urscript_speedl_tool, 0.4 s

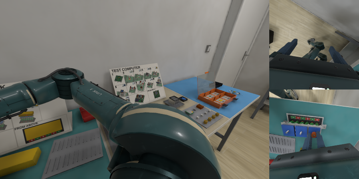R -372 338 55, 0 100 0, -66 0 -75, 17. L -233 302 -514, 0 100 0, -70 0 71, 110. Base. Head -74 26. Camera 442, 0 44 90, 100 0 0

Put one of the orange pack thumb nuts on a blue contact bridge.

speedl(in_tool([-0.001, -0.002, 0.000, 0.00, 0.00, 2.13]), a=5) # right
rq_move(235) # right
speedl(in_tool([0.000, 0.000, 0.000, 0.00, 0.00, 0.00]), a=5) # left
rq_move(0) # left
set_base([0.000, 0.000, 0.000])
set_head([0.00, 0.00])
